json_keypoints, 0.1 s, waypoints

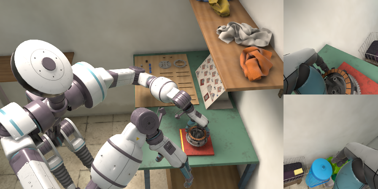R 687 100 458, 0 1 -100, 100 0 0, 119, tips 21 -14 152, 30 130 154, 6 130 155. L 544 565 104, 1 0 -100, -93 -37 -1, 71, tips 21 5 153, 21 -119 154, 8 -56 79. Base. Camera 959 -336 1351, -50 52 -69, 75 66 -4
{"right": {"points": [686.6, 99.5, 578.2, 617.1, 100.0, 458.2, 756.1, 100.3, 458.1], "thumb": [21.3, -13.6, 151.9], "index": [29.9, 129.6, 153.6], "middle": [5.8, 130.3, 154.5]}, "left": {"points": [543.7, 565.3, 223.6, 502.1, 548.4, 103.3, 586.8, 582.5, 103.8], "thumb": [21.4, 4.5, 153.3], "index": [21.5, -118.6, 154.4], "middle": [8.5, -55.6, 78.6]}, "base": [0.0, 0.0, 0.000]}

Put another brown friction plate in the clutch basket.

{"right": {"points": [686.4, 100.0, 578.6, 616.9, 100.1, 458.7, 755.9, 100.1, 458.6], "thumb": [21.2, -13.5, 151.9]}, "left": {"points": [543.6, 565.3, 223.7, 501.3, 548.0, 103.4, 587.5, 582.7, 104.0], "thumb": [21.4, 5.5, 153.3], "index": [21.4, -120.3, 154.4], "middle": [8.5, -55.2, 78.9]}, "base": [-0.1, 0.2, 0.000]}
